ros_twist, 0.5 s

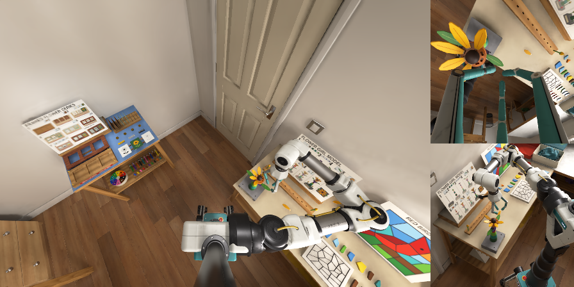R 256 -334 301, -20 -8 -98, -65 -74 19, 24, tips 0 -25 199, 6 3 196, -21 12 199. Base. Camera 50 -9 1156, 49 1 -87, 2 -100 -1

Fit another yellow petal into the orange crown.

twist: {linear: {x: -0.058, y: -0.179, z: -0.192}, angular: {x: -0.48, y: 0.02, z: -0.78}}
gripper: {position: 0.024}
thumb: {thumb_x: 0.000, thumb_y: 0.000, thumb_z: 0.000}
index: {index_x: 0.000, index_y: 0.000, index_z: 0.000}
middle: {middle_x: 0.000, middle_y: 0.000, middle_z: 0.000}
cmd_vel: {linear: {x: 0.000, y: 0.000}, angular: {z: 0.000}}
